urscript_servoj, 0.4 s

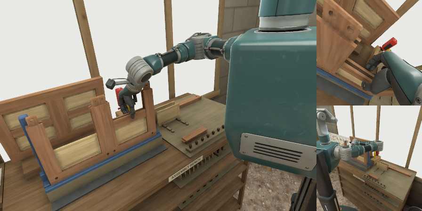R joints 87 46 -95 118 48 -90 98, 528 -126 221, 0 0 -100, 92 -40 0, 37, tips 15 21 125, 23 73 126, 6 73 125, -10 40 66, -21 39 59. Torso joints 762. Base. Camera 69 388 567, 47 -77 -43, -87 -49 -8
servoj([1.5191, 0.7958, -1.6537, 2.0633, 0.8423, -1.5687, 1.7151])
rq_move(156)
set_thumb([0.015, 0.021, 0.125])
set_index([0.023, 0.073, 0.126])
set_middle([0.006, 0.073, 0.125])
set_ring([-0.010, 0.040, 0.066])
set_little([-0.021, 0.039, 0.059])
set_torso([0.762])
set_base([0.000, 0.000, 0.0000])

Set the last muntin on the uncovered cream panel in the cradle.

servoj([1.5403, 0.7994, -1.6323, 2.0682, 0.8725, -1.5878, 1.6991])
rq_move(155)
